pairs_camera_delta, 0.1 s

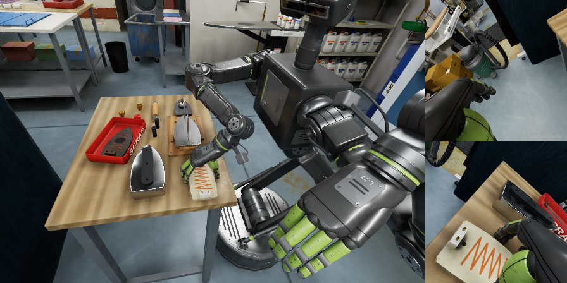R -37 120 690, -9 76 65, -98 5 -19, 90, tips 14 -6 125, 24 99 125, 6 99 126, -10 40 66, -21 39 59. L 144 140 323, -7 76 65, 89 -24 38, 96, tips 15 12 123, 21 -106 124, 4 -106 125, -13 -107 122, -28 -104 102. Base. Camera 1406, 6 -76 -65

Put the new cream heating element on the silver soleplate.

R: position x=+0 y=+3 z=+2 grip=-1 thumb thumb_x=+0 thumb_y=+0 thumb_z=+0 index index_x=+0 index_y=+0 index_z=+0 middle middle_x=+1 middle_y=+1 middle_z=+0 ring ring_x=+0 ring_y=+0 ring_z=+0 little little_x=+1 little_y=+0 little_z=-1 | L: position x=+0 y=+0 z=+1 | base forward=+0 left=+0 turn_left=+0.0
